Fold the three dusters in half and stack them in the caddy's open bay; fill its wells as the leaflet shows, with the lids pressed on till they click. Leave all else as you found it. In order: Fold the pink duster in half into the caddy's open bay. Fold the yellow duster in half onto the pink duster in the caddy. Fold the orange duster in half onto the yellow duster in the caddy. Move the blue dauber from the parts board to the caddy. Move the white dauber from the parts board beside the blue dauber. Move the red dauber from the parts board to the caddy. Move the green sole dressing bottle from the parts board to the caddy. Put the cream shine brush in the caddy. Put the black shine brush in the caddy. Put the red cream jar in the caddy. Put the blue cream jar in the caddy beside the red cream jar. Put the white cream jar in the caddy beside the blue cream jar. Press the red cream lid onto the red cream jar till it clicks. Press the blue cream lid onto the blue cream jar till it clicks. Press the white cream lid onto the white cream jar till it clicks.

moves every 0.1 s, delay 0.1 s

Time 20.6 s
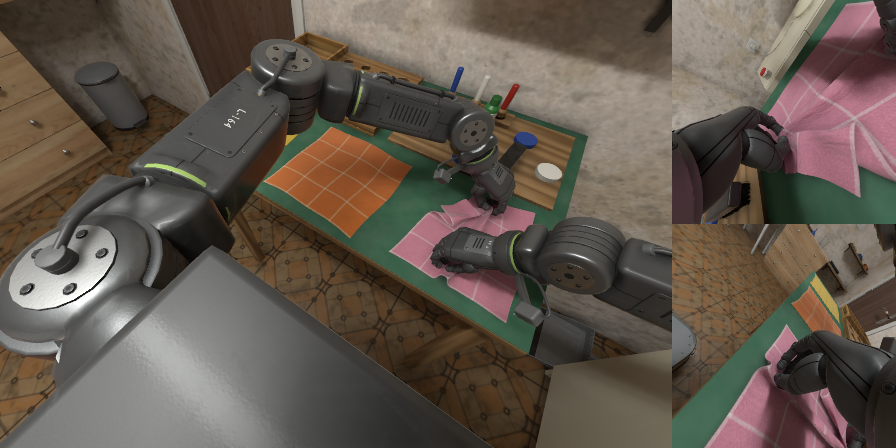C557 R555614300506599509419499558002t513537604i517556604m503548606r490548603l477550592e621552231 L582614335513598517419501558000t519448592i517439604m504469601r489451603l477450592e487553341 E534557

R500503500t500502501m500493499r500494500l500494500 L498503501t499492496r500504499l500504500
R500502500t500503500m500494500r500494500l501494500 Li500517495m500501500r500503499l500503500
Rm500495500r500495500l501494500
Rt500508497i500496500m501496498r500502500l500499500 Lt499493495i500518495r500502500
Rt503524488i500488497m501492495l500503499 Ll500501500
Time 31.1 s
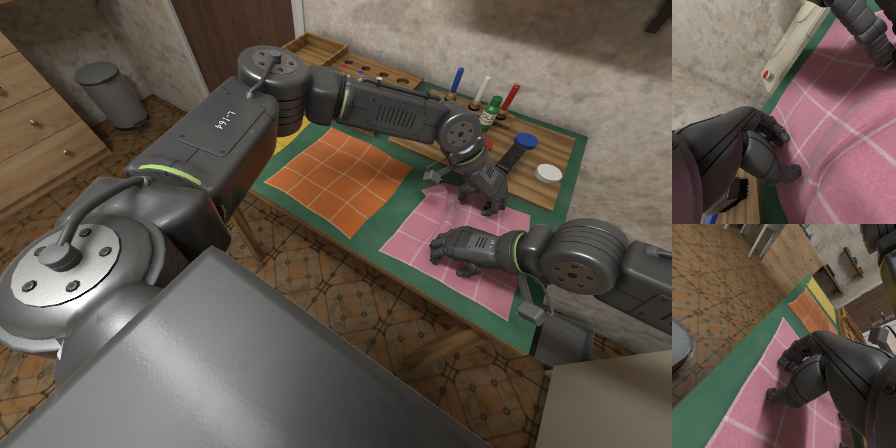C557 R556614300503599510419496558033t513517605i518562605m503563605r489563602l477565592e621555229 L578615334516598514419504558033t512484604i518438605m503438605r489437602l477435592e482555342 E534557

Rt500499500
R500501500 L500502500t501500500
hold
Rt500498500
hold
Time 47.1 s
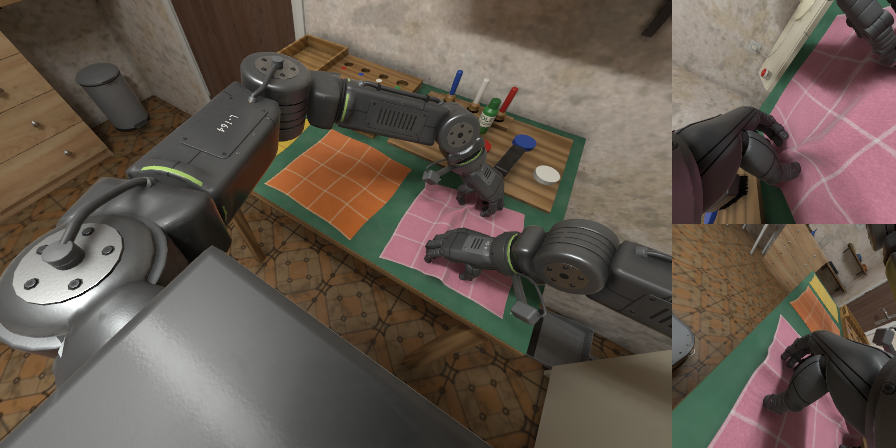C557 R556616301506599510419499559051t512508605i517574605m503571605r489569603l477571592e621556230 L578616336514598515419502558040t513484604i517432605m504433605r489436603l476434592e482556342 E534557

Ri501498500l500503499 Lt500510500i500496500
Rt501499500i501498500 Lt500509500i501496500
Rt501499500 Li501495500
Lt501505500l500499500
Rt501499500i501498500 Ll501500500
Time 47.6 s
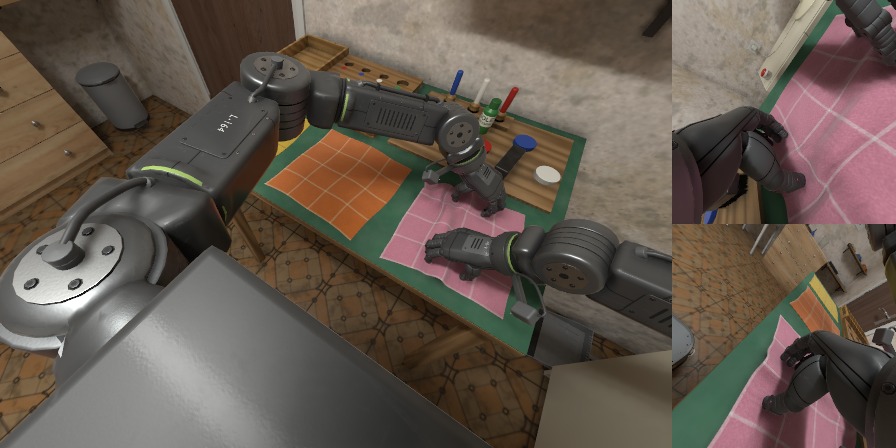C557 R556616301506599510419499559053t512507605i518573605m503572605r489573603l477574591e621556230 L578616336514598515419502558054t512496604i518430605m504429605r489427603l476425592e483556342 E534557

Li500495500
Lt501501501
Ri500498500 L500503499i500494500
Lt501500501
Ri500497500 Li500499500r500502500l500501500
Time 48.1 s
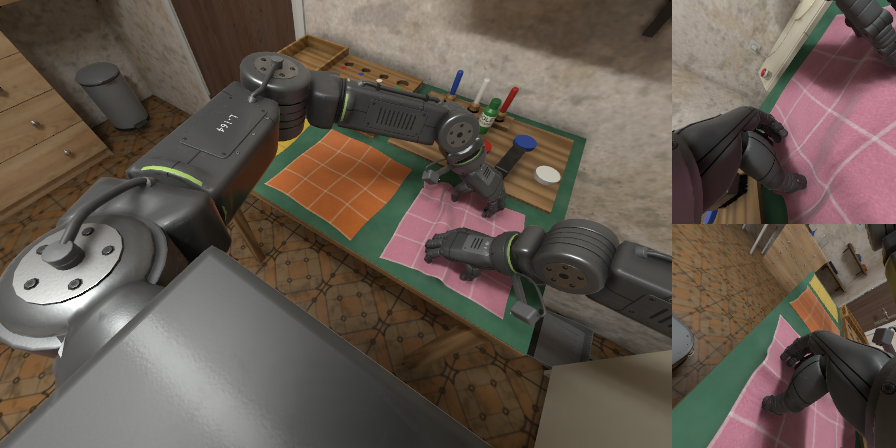C557 R556616301506599510419499559053t513507604i518573605m503572605r489573603l477574591e621556230 L578616336513598515419502558056t512496605i518426605m504428605r489427603l477425592e483556342 E534557

Rt501498500 L499503500t501490500i500507500m500502500r500506500l500506500
Lt502478498i500513500m500506500
Lt503465494i500520499m500509499
Lt503467493i500518498m500508499r500502500l500502500
Lt502481495i500517498m500509499r500507500l500506500
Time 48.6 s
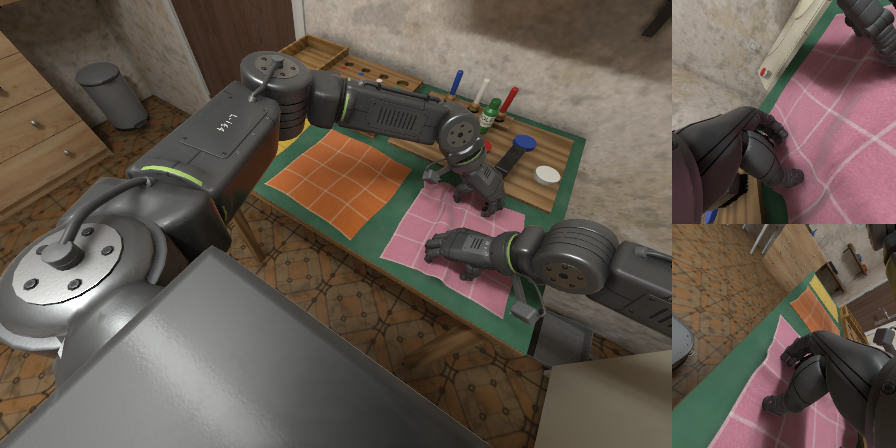C557 R556616301505599510419499559053t512507604i518572605m503572605r489573603l477574591e621556230 L578616336513598516419502558028t513475603i517432606m504435604r489433603l477431592e483556342 E534557

L498503500t500499500m500508500r500511500l500511500
Lt499507503i500511499r500512499l500511500
Rt501500500r500498500l500498500 Lt499508503i500508499l500508500
Rt501506500i500496500m500498500r500494500l500494500 Lt499510503i500502500m500498501r500499500l499500500
Rt501512499i500493500m500497499 Lt499516502i500495500m500491501r500490501l500492500
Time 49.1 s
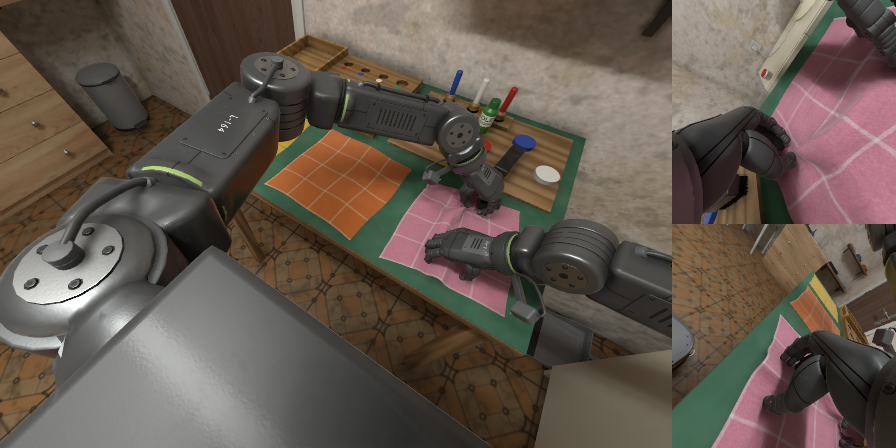C557 R556616301505599510419499558052t512507604i518572605m503572605r489572603l477574591e621556230 L578616336514598515419503558015t514469602i517440605m504444604r489445602l477443592e482557342 E534557

Rt501516499i500491500m500495500l500496500 Lt499519502i501490500m500487501r500489501l500485500
Rr500497500l500498500 Lt499516501i501490500m500489500r500489500l501489500
Rt501508499m500497500r500496500l500497500 Lt500514501i501489501r500492499l500493499
Rt500502500i500492500m500497500r500495500l500495500 Lt500513500i501490500l500497499
Rt500499501m500497500r500495500l500495500 Lt501513500i501491500m500499500
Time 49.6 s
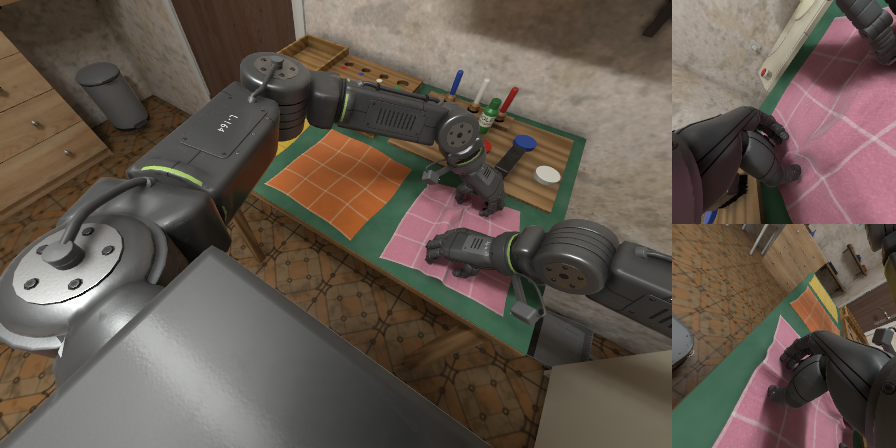C557 R556616301505599510419498559034t513521603i518569605m503567605r489565603l477566591e621556230 L578616336514598515419502558042t512486604i518433605m504431605r489431602l477430592e483556342 E534557

Rt500497501i500494500 L499502499t501511500
Rr500497500l500497500 Li500493500
Ri500494500m500499500 L500502499
Rr500498500l500498500 Lt502505500
Rt500497500 Lt502497500i500502500m500501500r500504500l500504500
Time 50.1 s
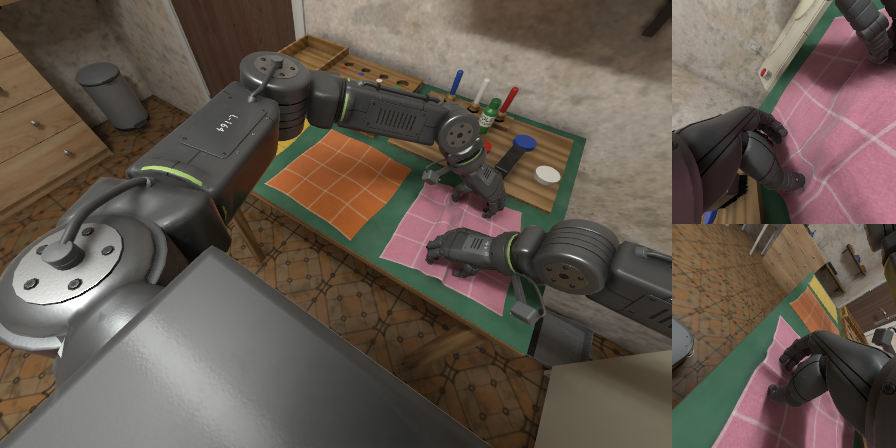C557 R555616301505599510419498559033t513521604i517568606m503564605r489560603l477561591e621556230 L578616336513598516419502558053t511494604i518427605m504430605r489430602l477428591e483556342 E534557

L499502500t502487499i500508500m500503499r500505500l500505500
Rt500497500i500495499 Lt502478497i500513499m500505499
Lt502476496i500514499m500505499
Lt501484498m500505500r500504500l500504500
Lt500496500i500509500m500505500r500507500l500506500
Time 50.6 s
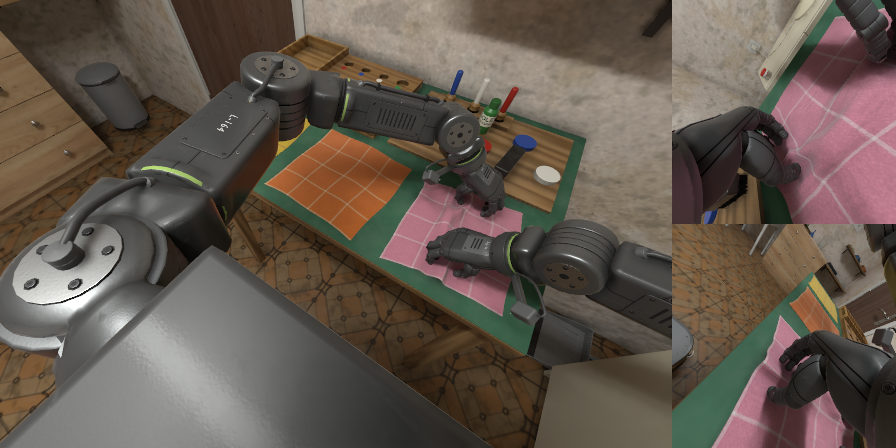C557 R555616301505599510419498559034t513519604i517567605m503564605r490558603l477560591e621556230 L578616336514598515419502558028t513475602i517433605m504435604r489434602l477433591e483556342 E534557

Ri500496500 Lt500504502i500507500r500507500l500507500
Lm500504501r500506500l500506500
Lt500505501r500504500
Lt499504501r500503500l500503500
Rt500497501 Li500505500
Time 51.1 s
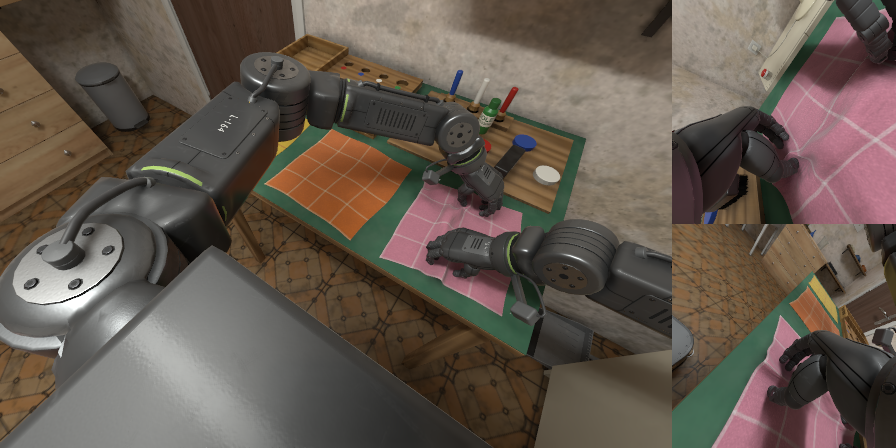C557 R555616301505599510419498558033t513519604i517567605m503564605r490558603l477560591e621556230 L578616336514598515419502558026t513476603i517435605m504441605r489443602l477441591e482557342 E534557

Rt500496501i500497500m500501500r500502500l500502500 Lt500505501i500504500m500498500r500498500l500498501
Rt500493501i500499500m500503500r500507500l500507501 Lt500508501i501500500m500494500r500492500l500492501
Rt500491500i500501500m500504500r500510500l500509500 Lt500510501i500498500m500491500r500489500l501490500
Lt500511500i500497500r500490500l500491499
Rt500490500m500502500l500504500 Lt500511500l500494499
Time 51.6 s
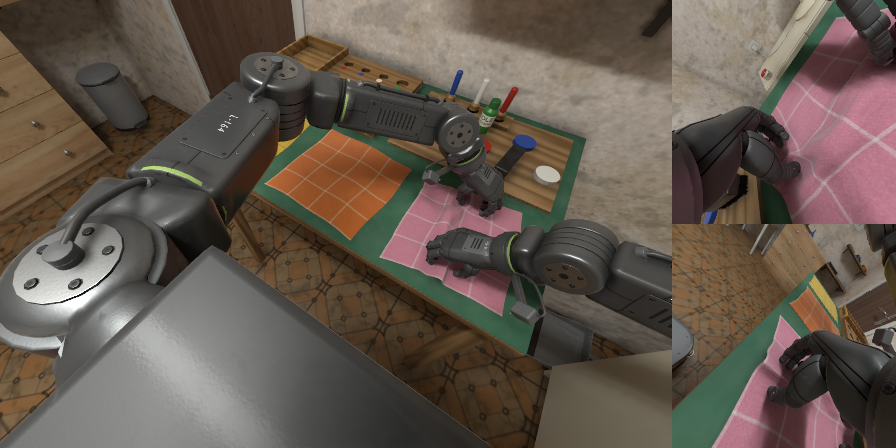C557 R555616301505599510419498559036t513518604i517567605m503566605r489564603l477566592e621556230 L578616336514598515419502558033t513481604i517434605m504436605r489438602l477436592e482556342 E534557

Rt500492500l500502500 Lt500511500
Rt500493500 Lt500509500i501497500
Ri501501500
Rt500496501 Lt501505500i501497500
hold
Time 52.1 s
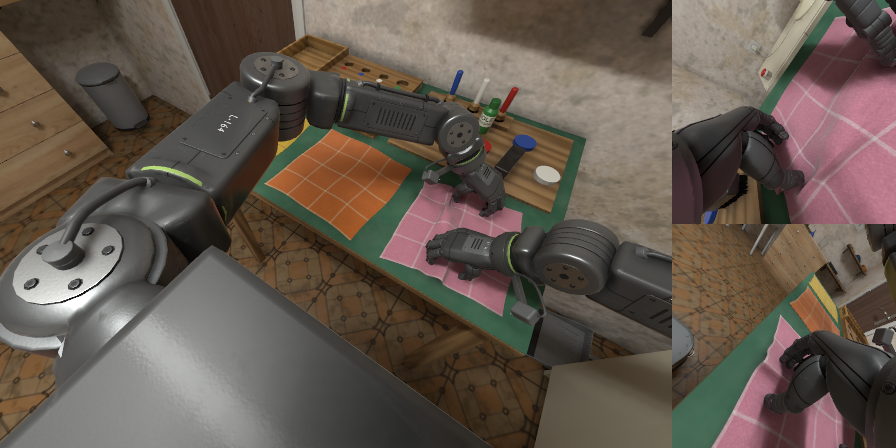C557 R556616301505599510419498558046t512509604i517568605m503568605r489568603l477570592e621556230 L578616336514598515419502558046t512491604i517433605m504432605r489432602l477430591e482556342 E534557

Lt501503500
Ri500501501 Lt501502500i500497500
Rt500498500
Lt501501501i500496501
Rt500502500i500498500m500499500r500496500l500496500
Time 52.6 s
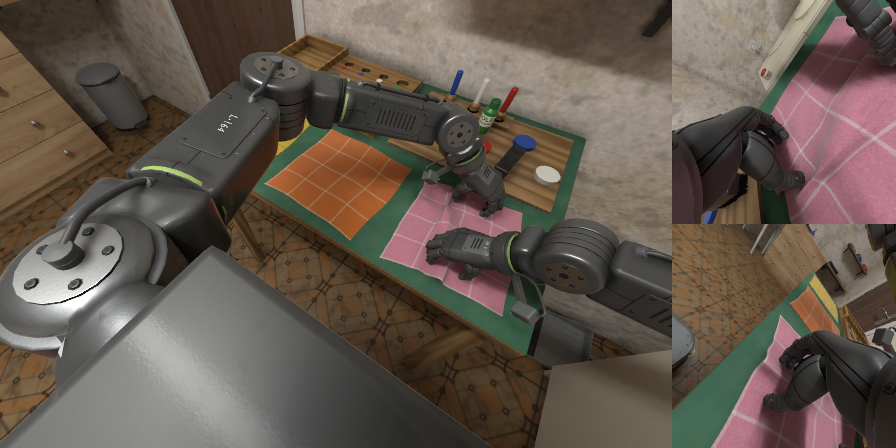C557 R556616301506599510419499559046t513509605i518568606m503568605r489568603l477570592e621556230 L578616336513598515419502558047t512492604i518433605m504432605r489432602l477430591e482556342 E534557

Rt500508499i500496499m500498499r500494500l500494500 Lt501500501
Rt501508500i500493500m500493500r500494500l500494500 Li501496500
Lt501501500i501499500r500501500l500501500
Rt501507500 Lt501495500i500503500m500502500r500506500l500506500
Lt501488498i500507499m500503499
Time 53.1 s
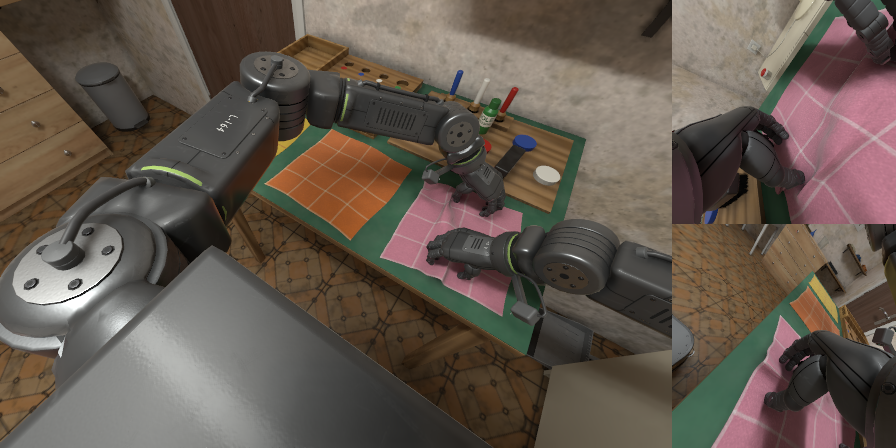C557 R556616301505599510419499559040t512513605i518567606m503563605r489563603l477564592e621556230 L578616336513598516419502558046t512491605i518432606m504432605r489432602l477430591e483556342 E534557

Lt501483498i500509499m500504499
Lt501486498i500509499m500504500r500504500l500503500
Lt501494499i500509499m500504500r500505500l500505500
Lt500501500m500504500r500506500l500506500
Lt500503501r500505500l500505500
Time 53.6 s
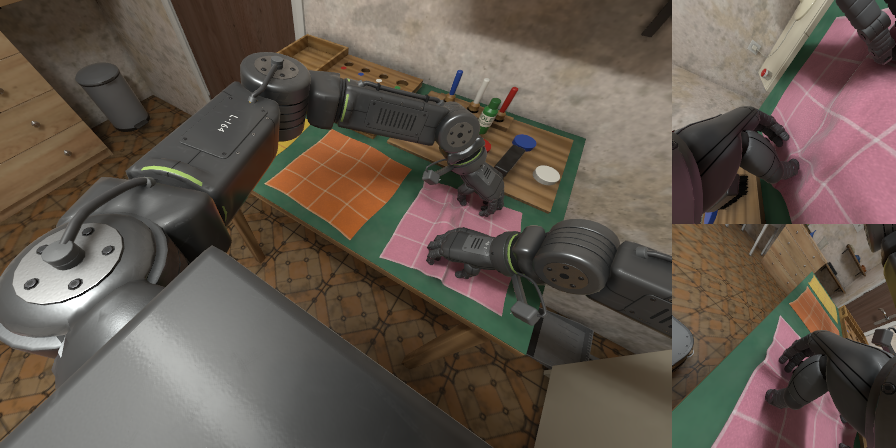C557 R555616301505599510419498558036t513515605i518567606m503561605r490562603l477564592e621556230 L578616336514598515419502558028t513477603i517435605m504437605r489440602l477438591e482556342 E534557

Lt500504501i500506500l500503500
Lr500502500l500502500
Ll500502500
Lt500502500r500501500
Lr500501500
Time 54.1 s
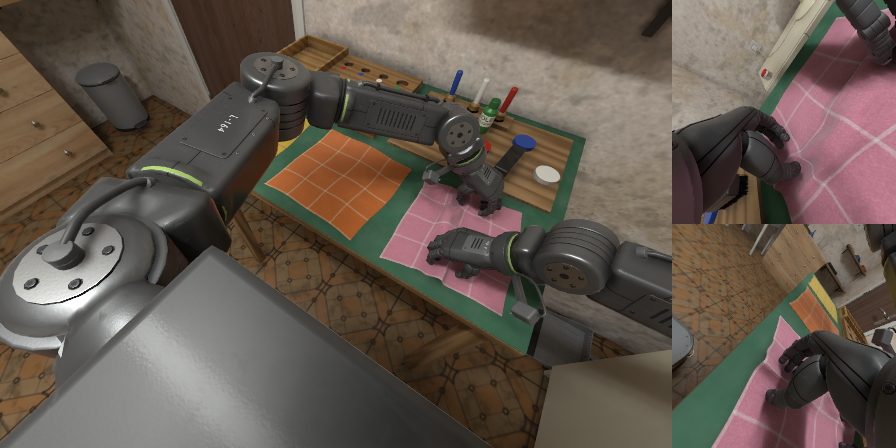C557 R555616301505599510419498558036t513515605i518567606m503561605r490562603l477564592e621556230 L578616336514598515419503558030t513481604i517436606m504440605r489445602l477444591e482557342 E534557

Rt501507500i500495499m500494500r500494500l500494500 Lt500502500
Rt502511500i500488500m500491500r500491500l500491500
Lm500501501
Ri500488500
Ri500488499
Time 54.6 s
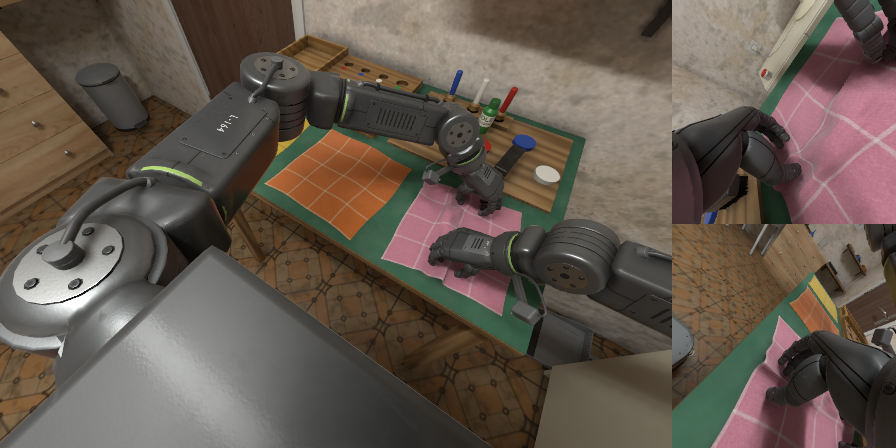C557 R555616301505599510419498559026t513520605i518564607m503554605r489555603l476556592e621556230 L578616336514598515419503558031t513482604i517437606m504440605r489446602l477444591e482557342 E534557

hold
R501504499t500501500i500490498
hold
hold
hold
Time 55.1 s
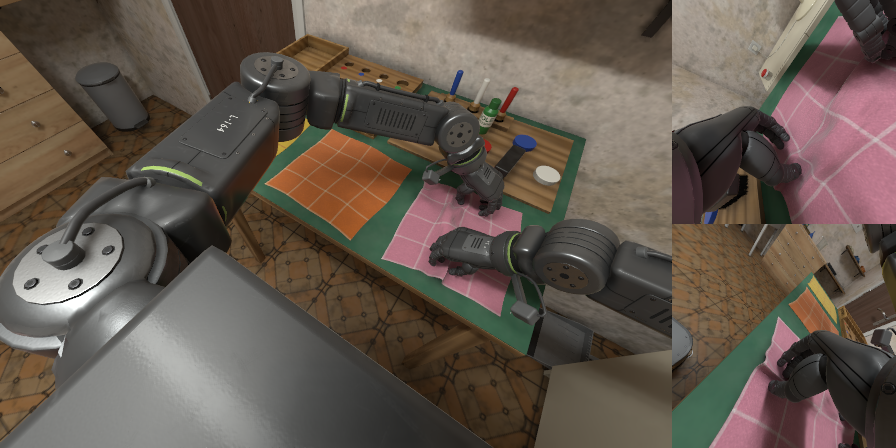C557 R555616301504599510419498559018t514526605i518562607m503552605r490553603l477555592e621556230 L578616336514598515419503558031t513483604i517436606m504441606r489446602l477444591e483557342 E534557

Li501503499m500497500r500492500l500492500
Li501505499
Li501507498
Li501509498
Li500510498
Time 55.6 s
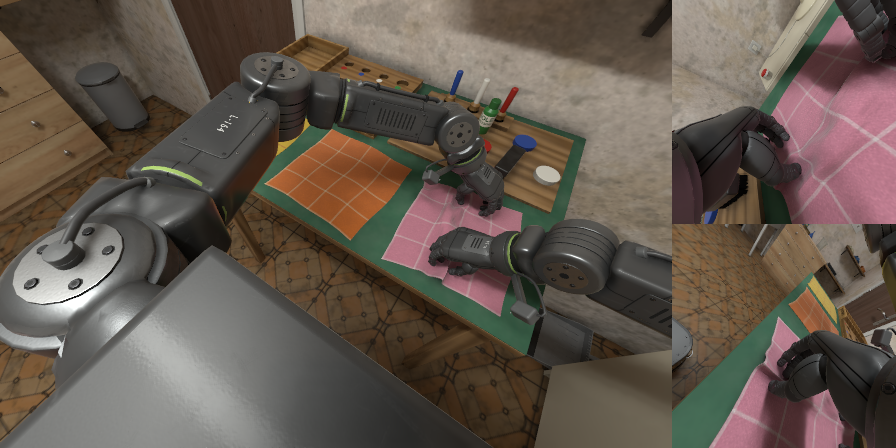C557 R555616301504599510419498558018t514526605i518561607m503552605r490553603l477555592e621556230 L578616336514598515419503558033t513482604i518436605m504438606r489439602l476437591e483557342 E534557

Lt500503501i500502500
Lt499505502i499496502
Lt499507502
Lt499509502i500496501
Lt499511501i500497500
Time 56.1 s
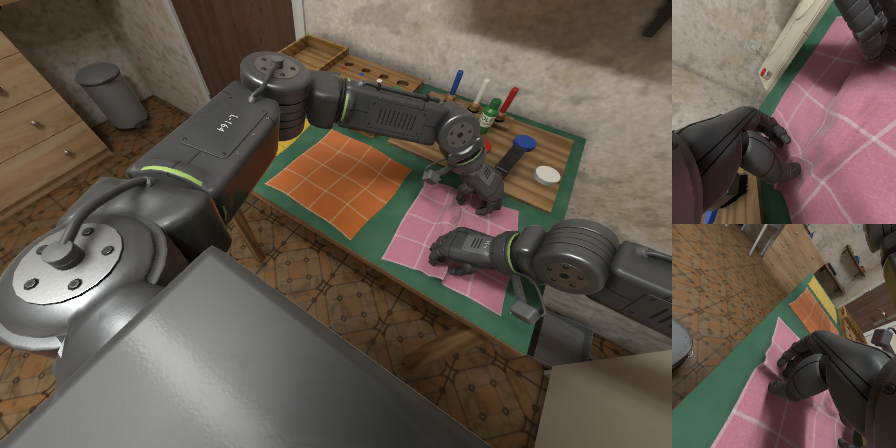C557 R555616301505599510419498559018t514526605i518561607m503552605r490553603l477555592e621556230 L578616336513598516419502558029t513481605i518441605m504438606r489438602l476436591e483556342 E534557

Lt499512500
Lt499513499
Lt499511498
Lt500506498
Lt501500499
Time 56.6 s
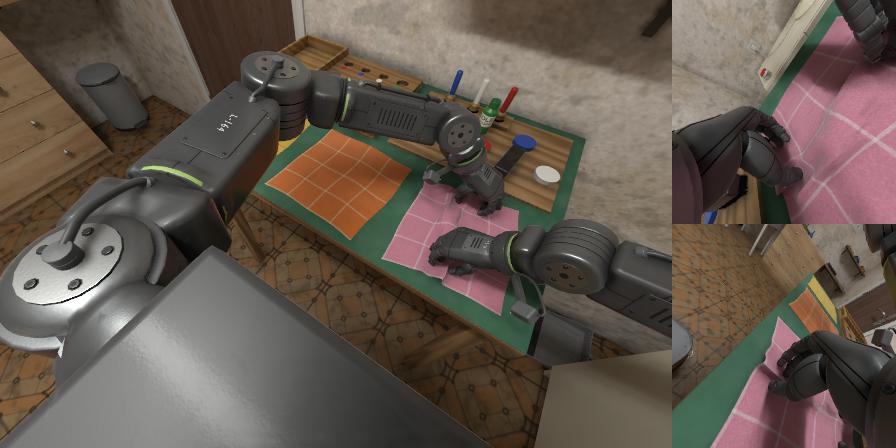C557 R555616301505599510419498559018t514526605i518561607m503552605r490553603l477555592e621556230 L578616336513598515419502558041t511491604i518438605m504438606r489438602l476436591e483556342 E534557

Lt501494501i500500501
Lt501493501i500501501
Rt499490500
Lt500496500i500502501
Li500502500
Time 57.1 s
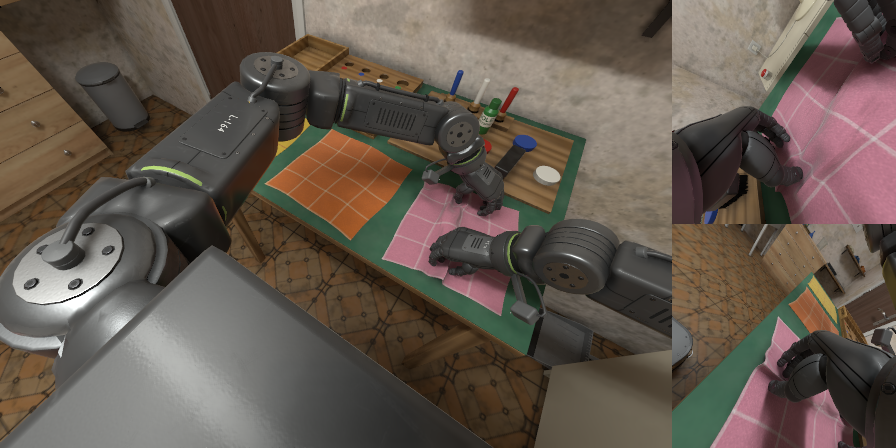C557 R555616301505599510419498559021t514522605i518561607m503552605r490553603l477555592e621556230 L578616336514598515419502558035t513486604i518438606m504438606r489438602l476436591e483557342 E534557

Li499502499
Li499501498
Li500500498
hold
Rt500499500 Lt500499500i501499500
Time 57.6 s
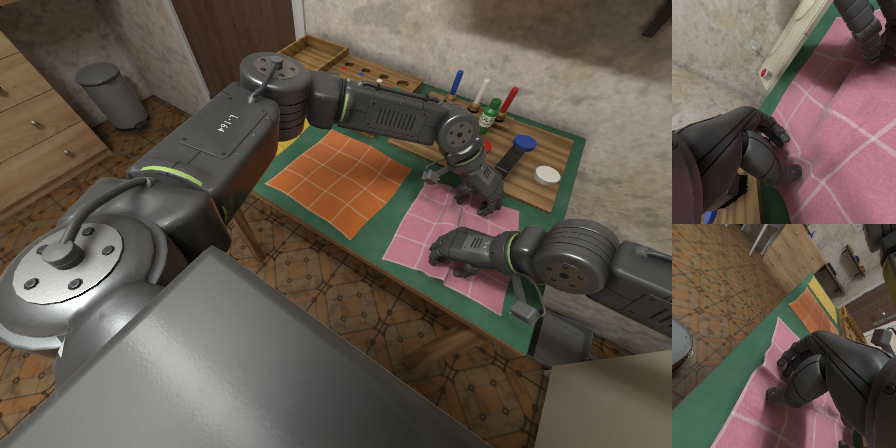C557 R555616301505599510419498559027t513517605i518561607m503552605r490553603l477555592e621556230 L578616336513598515419502558033t512484604i517439604m504438606r489438602l476436591e483556342 E534557

Li500499501
Lt500499501
hold
Lt500500501
hold
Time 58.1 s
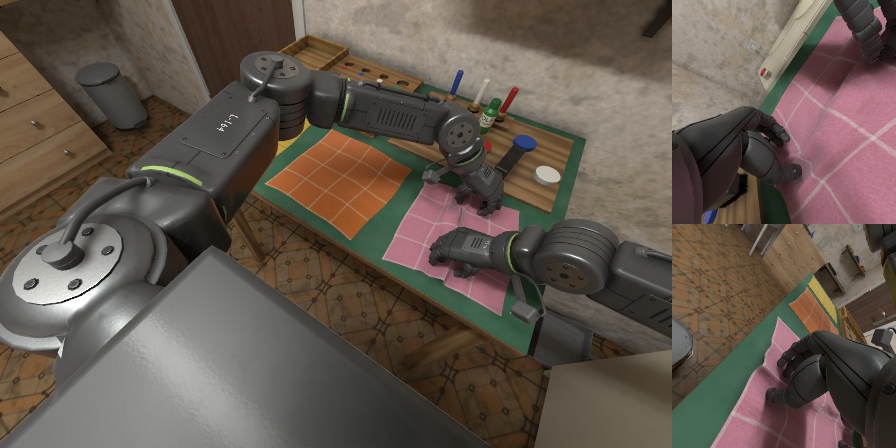C557 R555616301505599510419498559027t513516605i518561607m503552605r490553603l477555592e621556230 L578616336513598516419502558033t513483605i517438605m504438606r489438602l476436591e483556342 E534557

hold
R502503498499500500500 Lt500501499
R502503498500500501500 L500502499499500498500
R502502498501500502500 L500501499498500497500t500502498
R502501498502499503500 L499500499498500496500
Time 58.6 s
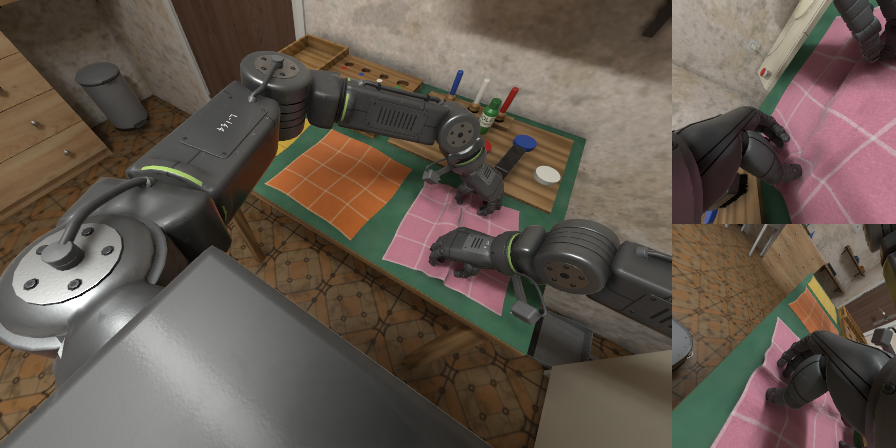C557 R555616301504599510419497559027t513516605i518561607m503552605r490553603l477555592e621556230 L578616336513598516419502558033t513484604i517438605m504438606r489438602l476436591e483556342 E534557

R501501498502499503500 L499500500
L499500500499500498500t500499501
R500502499
L500501499t500498502
R500501499 Lt500497502
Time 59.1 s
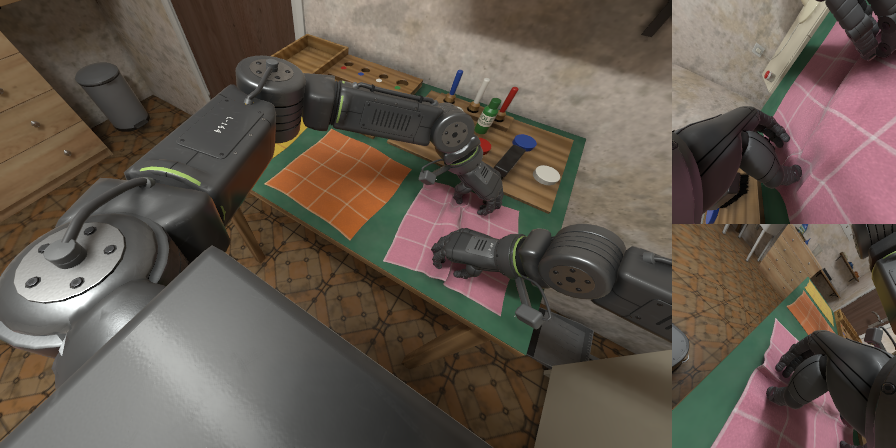C557 R556616301501599512419493558021t513518604i517552605m503552605r490553603l477555592e621557228 L578616336517598513419506558034t512484604i517438605m504438606r489438602l476436591e481558342 E534557

hold
R500500500 L500500500t500496501
Lt500496500
Lt500496498
Lt500497496
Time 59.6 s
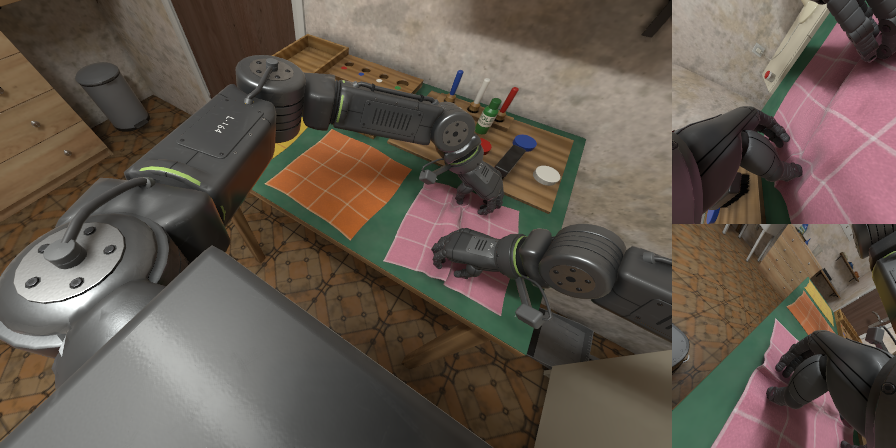C557 R556616301501599512419493558022t513518605i517552605m503552605r490553603l477555592e621557228 L578616336517598513419506558033t513483606i517438605m504438606r489438602l476436591e481557342 E534557

Lt500499496
Lt500501499
Lt500503501
hold
Rt500501500 Lt500501501
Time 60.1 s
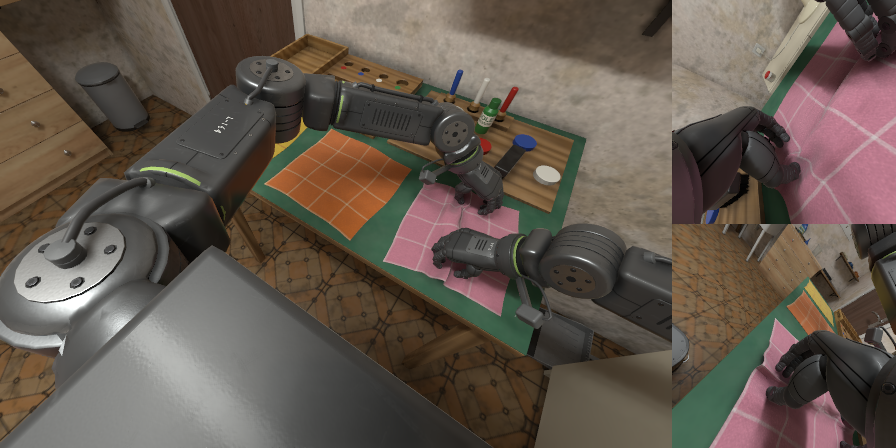C557 R555616300501599512419493558022t514518605i517552605m503552605r490553603l477555592e621557227 L578616336517598513419506558032t513483603i517438605m504438606r489438602l476436591e480558342 E534557

Rt501514500
hold
hold
hold
hold
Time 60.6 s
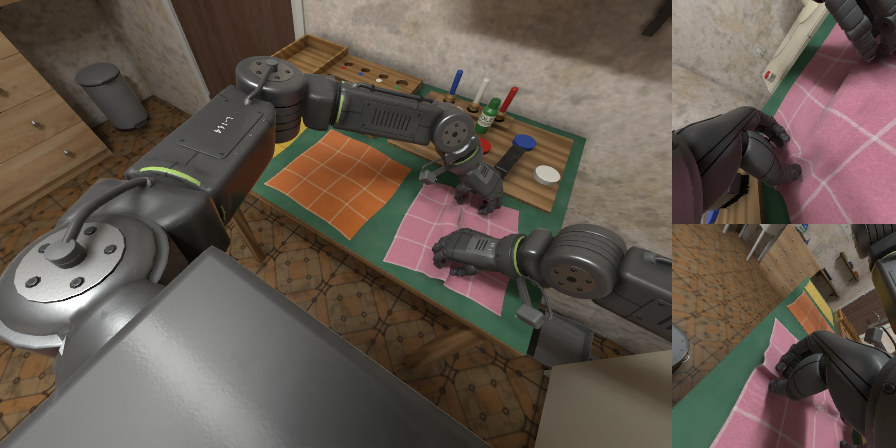C557 R556615300501599512419493558012t514527605i517552605m503552605r490553603l477555592e621557227 L578616336517598513419506558033t513483604i517438605m504438606r489438602l476436591e480558342 E534557

hold
hold
hold
hold
Lt501494501
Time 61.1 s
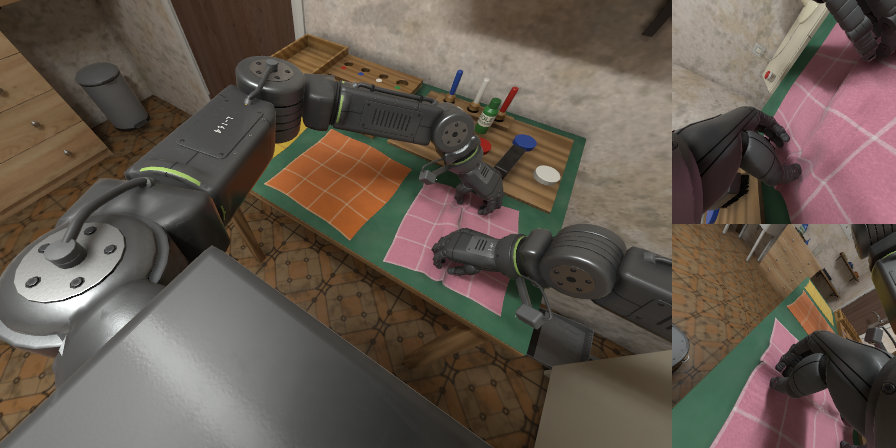C557 R556616300501599512419493558009t515530605i517552605m503552605r490553603l477555592e621557227 L578616336517598513419506558032t513483604i517438605m504438606r489438602l476436591e480558342 E534557

Lt501485501
Lt502483500
Lt501480498
Rt500501500 Lt503478495
Lt501492498
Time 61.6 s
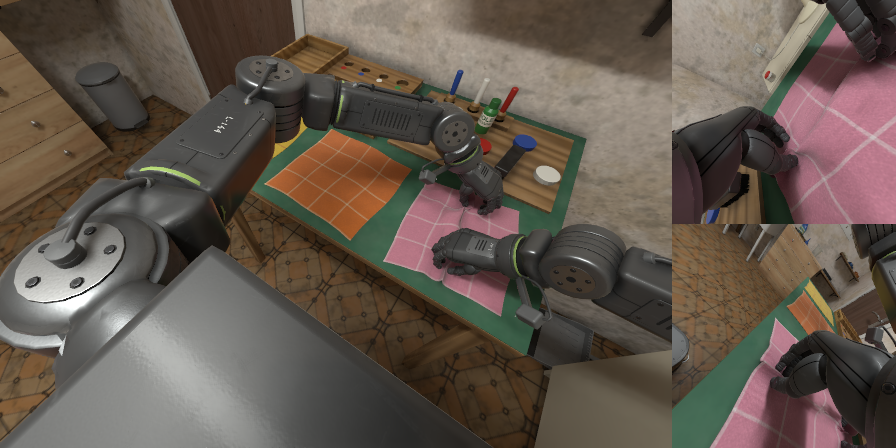C557 R556616300501599512419493558009t515531605i517552605m503552605r490553603l477555592e621557227 L578616336517598513419506558018t514469605i517438605m504438606r489438602l476436591e480558342 E534557

Lt500503501
Lt499510502
hold
Lt500505501
hold
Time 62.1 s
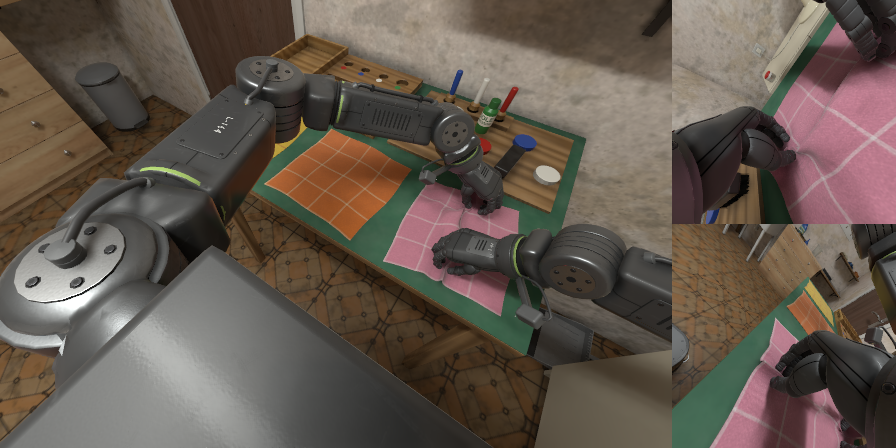C557 R556616300500599512419493558008t515531605i517552605m503552605r490553603l477555592e621557227 L578616336517598513419506558015t514466604i517438605m504438606r489438602l476436591e480558342 E534557

hold
R499497499 L499497499
R499495499501501501500 L499495499
hold
hold
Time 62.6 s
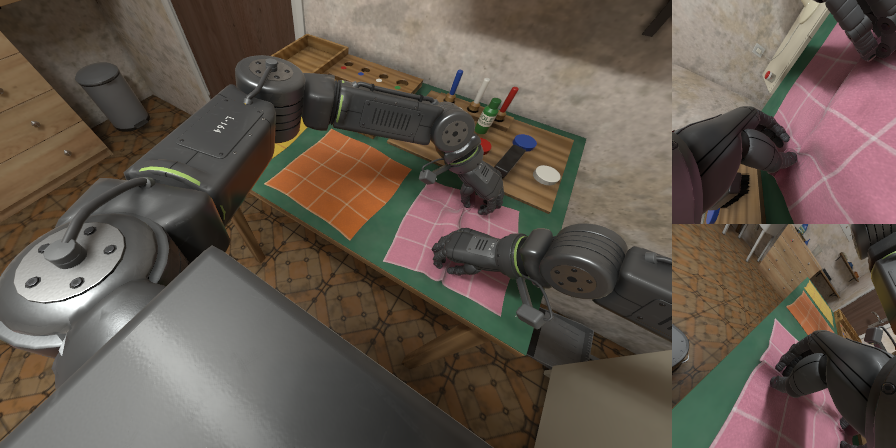C557 R555615300500599513419493558008t515531605i517552605m503552605r490553603l477555592e621556227 L577615336517598513419506558017t514468605i517438605m504438606r489438602l476436591e480557342 E534557

L499498499
hold
hold
Rt499491500
Rt498482500
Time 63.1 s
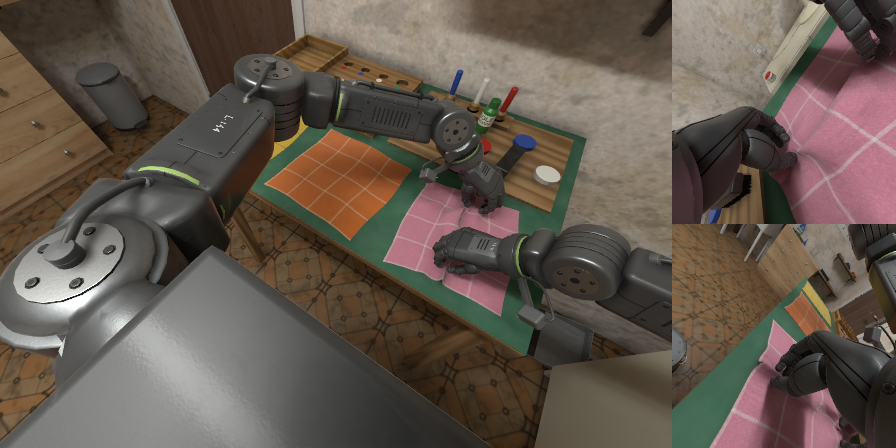C557 R555614300500599513419492558008t515531605i517552605m503552605r490553603l477555592e621556227 L577615336517598513419506558017t514468605i517438605m504438606r489438602l476436591e480557342 E534557

hold
hold
hold
hold
hold
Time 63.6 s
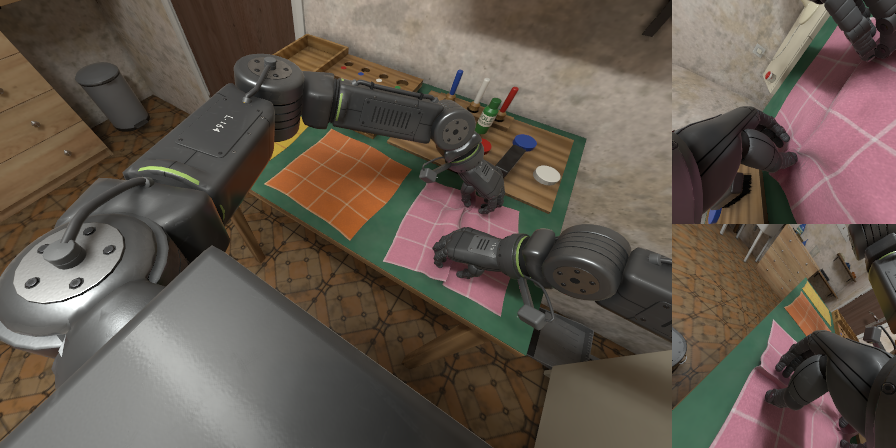C557 R555614300500599513419492558025t513514605i517552605m503552605r490553603l477555592e621556227 L577615336517598513419506558017t514468605i517438605m504438606r489438602l476436591e480557342 E534557

hold
hold
Lt499512500
Lt498518500
hold
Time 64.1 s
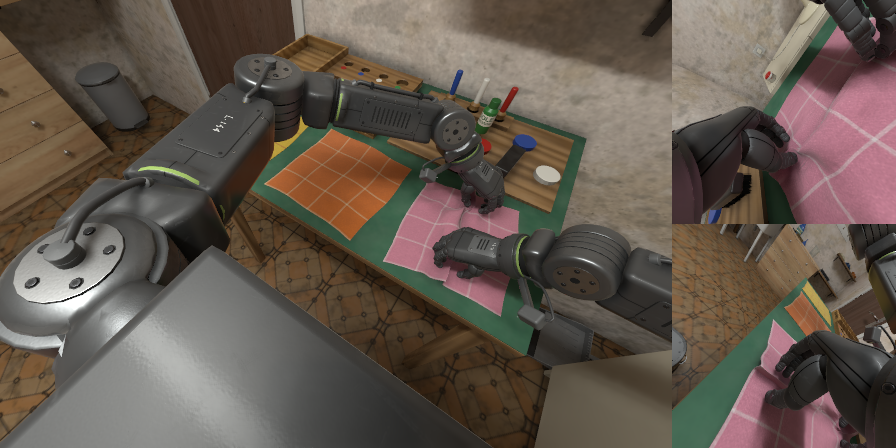C557 R555614300500599513419492558026t512514605i517552605m503552605r490553603l477555592e621556227 L577615336517598513419506558022t514473605i517438605m504438606r489438602l476436591e480557342 E534557

hold
hold
hold
hold
hold
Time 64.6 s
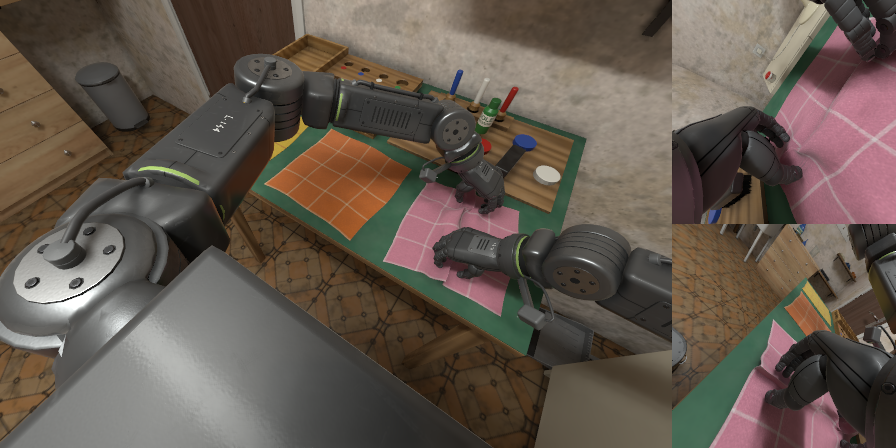C557 R555614300500599513419492558026t512514605i517552605m503552605r490553603l477555592e621556227 L577615336517598513419506558035t512486605i517438605m504438606r489438602l476436591e480557342 E534557

hold
R499500499 L499500499
R499502500 L500502499
R499503500 L500503500
R499504500 L500504500
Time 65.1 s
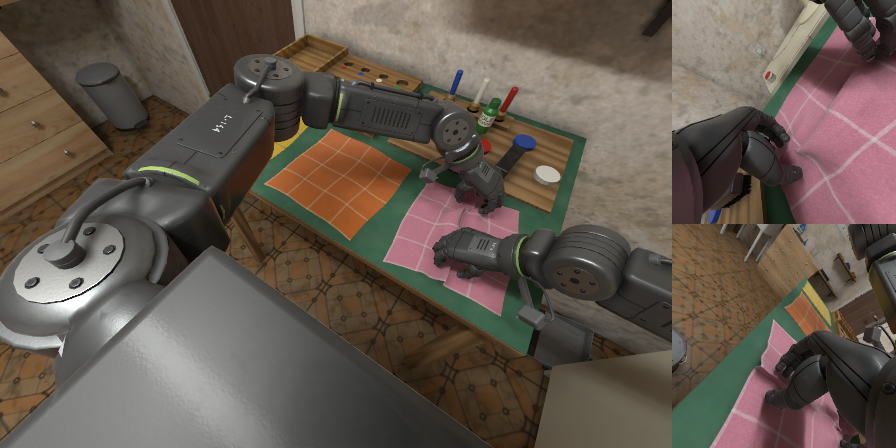C557 R555615300500599513419492558026t512514605i517552605m503552605r490553603l477555592e621557227 L577615336517598513419506558035t512486605i517438605m504438606r489438602l476436591e480557342 E534557

R499504500 L500504500
R499504500 L500504500
L500505500
R500504500 Lt501499499
L500504500t501498499
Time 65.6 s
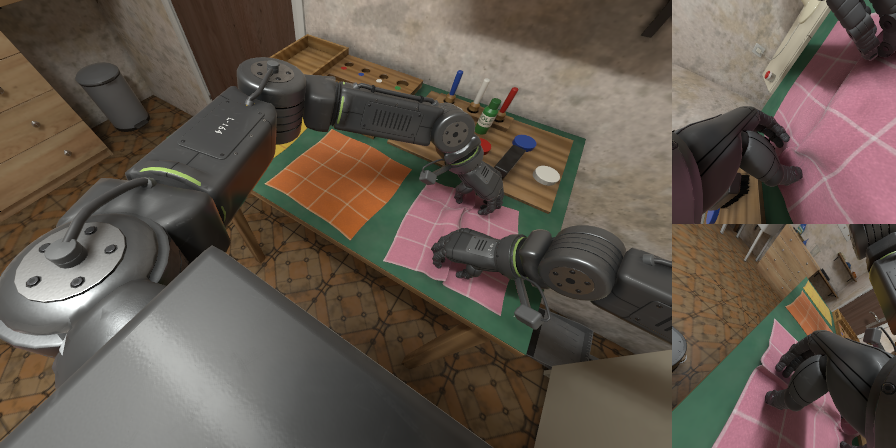C557 R556616301500599513419492558026t512513605i517552605m503552605r490553603l477555592e622557228 L578616336517598514419506558036t512486605i517438605m504438606r489438602l476436591e481558342 E534557

hold
R500503500t501500500 Lt502497500
Rt501500499 Lt502496500
Rt501500500 Lt502495501
Lt502494501
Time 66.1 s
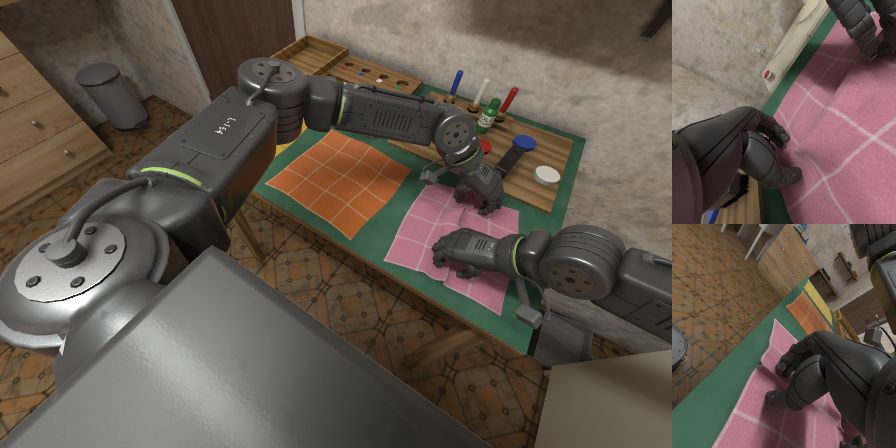C557 R556616301500599513419493558026t512513604i517552605m503552605r490553603l477555592e622557228 L578616336517598514419506558036t512486604i517438605m504438606r489438602l476436591e481558342 E534557

Lt502493502
Lt503493501
L500504500
Lt503494499
Lt503495498
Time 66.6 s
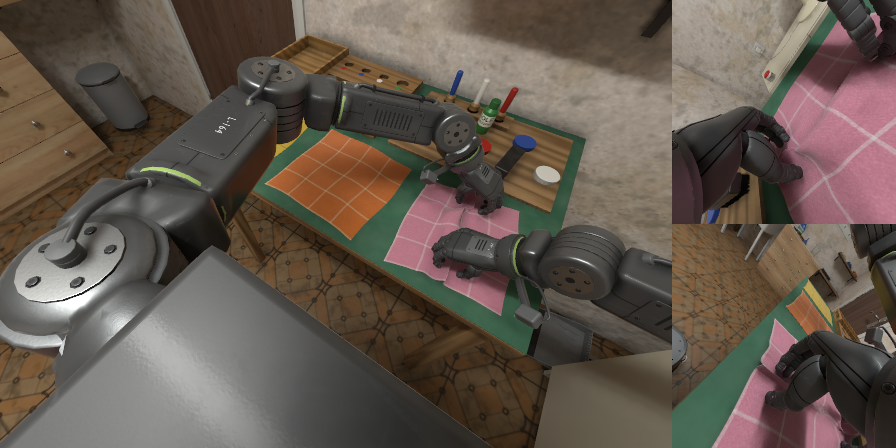C557 R556616301500599513419493558027t512513604i517552605m503552605r490553603l477555592e622557228 L578616336516598514419505558035t512485606i517438605m504438606r489438602l476436591e482558342 E534557

Lt502497497
Rt502510500 Lt502498497
Rt502519500 Lt502498497
Lt502498499
Lt503497501
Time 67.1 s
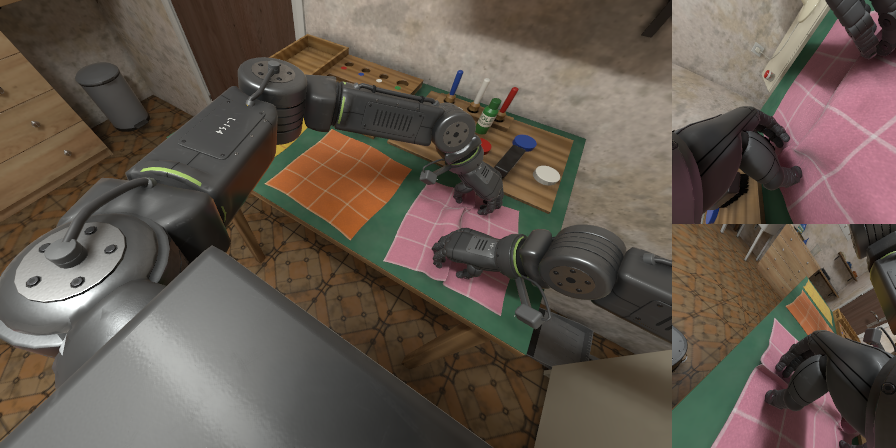C557 R556615301500599513419493558025t513514605i517552605m503552605r490553603l477555592e622557228 L578616336516598514419505558036t512487603i517438605m504438606r489438602l476436591e481558342 E534557

Lt503496503
Lt503490503
Lt504490503
Lt504489502
Lt504490500
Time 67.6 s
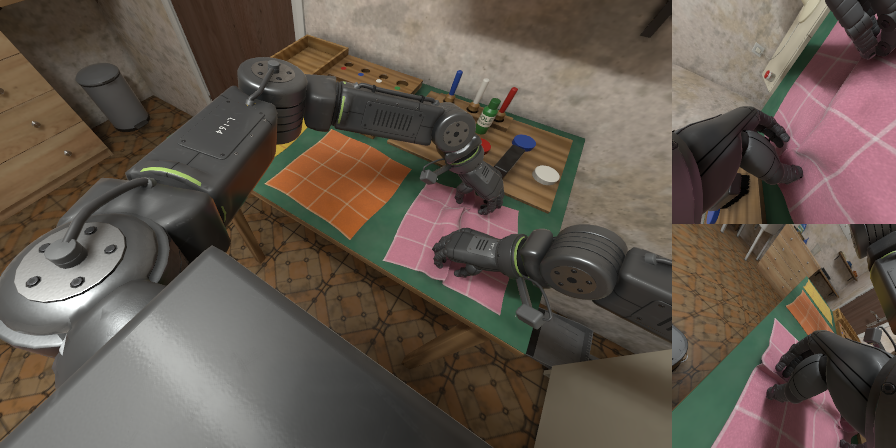C557 R556615301501599513419493558021t512519606i517552605m503552605r490553603l477555592e622557228 L578616337517598514419505558034t513485606i517438605m504438606r489438602l476436591e481558342 E534557

Lt503493498
Lt503498497
Lt502501495
Lt503496493
Lt504493493
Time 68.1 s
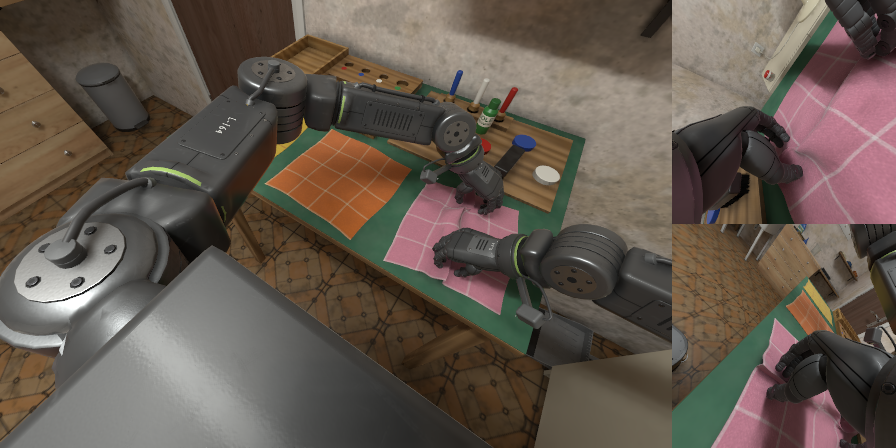C557 R556615301501599513419493558020t512519606i517552605m503552605r490553603l477555592e622557228 L578616337516598514419505558035t513485604i517438605m504438606r489438602l476436591e481558342 E534557

Lt503495497
Lt499505503i501499501
Lt497506506
Lt498494504i502497502
Lt499485503
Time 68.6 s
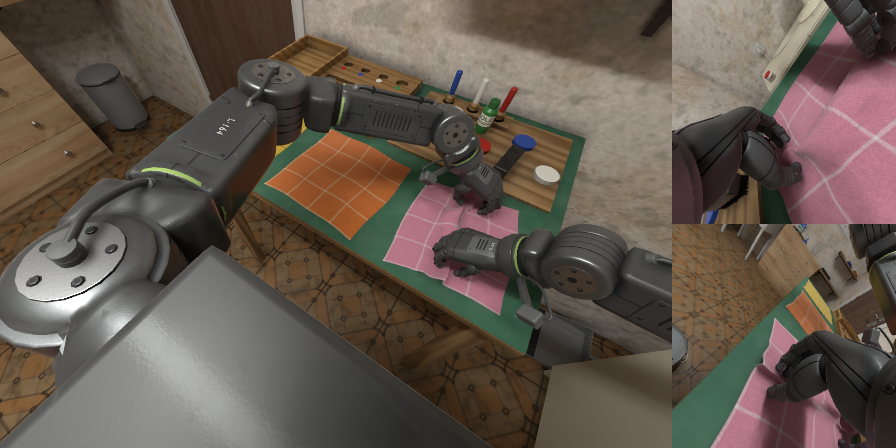C557 R556615301501599513419493558020t512519606i517552605m503552605r490553603l477555592e621557228 L578616336517598513419506558033t515483603i518438606m504438606r489438602l476436591e481558342 E534557

Lt497486502i499500500
Lt496486501i499502499
Lt496481498
Rt503512498 Lt497472493
Rt503511498 Lt497470490
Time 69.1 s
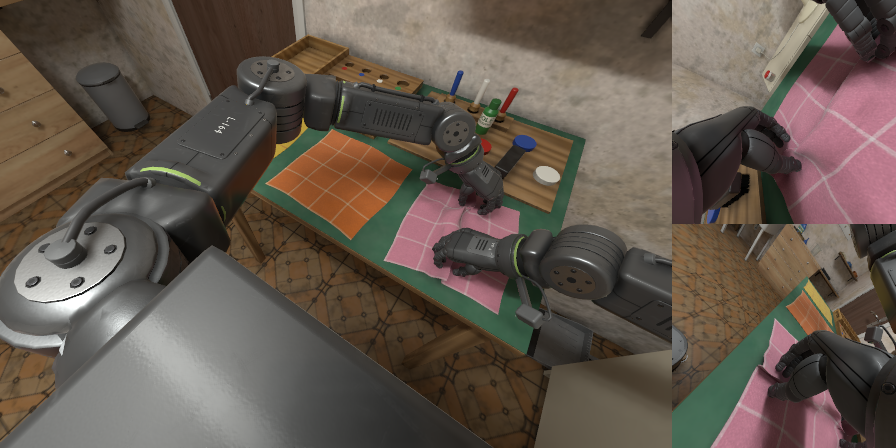C557 R556615301501599513419493558018t512521606i517552605m503552605r490553603l477555592e622557228 L578616337516598514419505558023t512474607i518438606m504438606r489438602l476436591e482558343 E534557

Lt498482493
Lt502500498i500498500
Lt504513504i499496500
Lt504515505i499494501
Lt503512504i499493501
